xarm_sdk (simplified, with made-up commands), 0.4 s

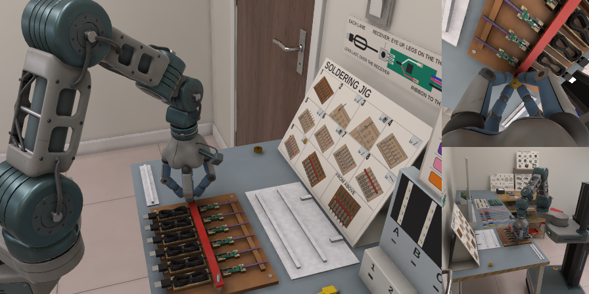R 424 163 855, 1 0 -100, -100 1 -1, 18, tips 0 -19 157, 19 0 157, 0 18 157, -18 0 157. Base. Camera 454 -601 1459, 5 84 -53, 100 -7 -2
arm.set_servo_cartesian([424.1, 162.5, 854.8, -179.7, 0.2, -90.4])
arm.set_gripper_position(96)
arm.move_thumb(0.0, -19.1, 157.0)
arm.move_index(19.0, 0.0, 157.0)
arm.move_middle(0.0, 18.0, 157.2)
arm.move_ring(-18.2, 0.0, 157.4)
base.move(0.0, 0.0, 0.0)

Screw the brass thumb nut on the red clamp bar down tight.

arm.set_servo_cartesian([424.2, 161.7, 855.6, -179.7, 0.3, -141.2])
arm.set_gripper_position(19)
arm.move_thumb(0.0, -4.2, 149.1)
arm.move_index(-4.1, 0.0, 143.8)
arm.move_middle(0.0, -4.9, 144.2)
arm.move_ring(5.8, 0.0, 143.1)
